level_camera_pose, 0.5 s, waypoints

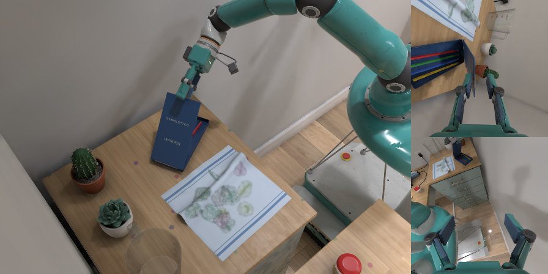R 439 743 1211, -63 64 -43, -42 19 89, 96. L -69 841 767, -44 49 -75, -20 -87 -45, 30. Camera 1012, -1 80 60, 100 1 0
R610686553437564457458519589096 L483710442456549425480413455030

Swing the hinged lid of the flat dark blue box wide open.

L472698419458541419483409462030
